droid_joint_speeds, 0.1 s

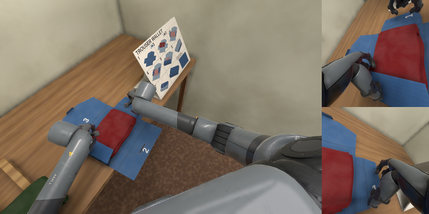R joints 28 20 -44 79 12 -55 42, 627 -65 29, -2 4 -100, 99 17 -1, 29, tips 17 15 108, 27 78 109, 6 44 75, -13 40 66. L joints 3 26 -31 108 9 -75 34, 491 174 32, -20 1 -98, -98 4 20, 28, tips 18 -16 108, 27 -77 109, 6 -44 75, -13 -41 67. Torso joints 744. Base. Camera 119 -24 689, 55 -20 -81, -34 -94 0

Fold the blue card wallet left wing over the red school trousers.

[0.39, -0.50, 0.21, -0.77, -0.31, -0.58, 0.87, 0.69, 0.000, 0.000, 0.000, 0.000, 0.000, 0.000, 0.000, 0.000, 0.000, 0.000, 0.000, 0.000, 0.13, -0.04, 0.02, -0.18, 0.23, -0.16, -0.11, 0.71, 0.000, 0.000, 0.000, 0.000, 0.000, 0.000, 0.000, 0.000, 0.000, 0.000, 0.000, 0.000, 0.000, 0.000, 0.000, 0.00]
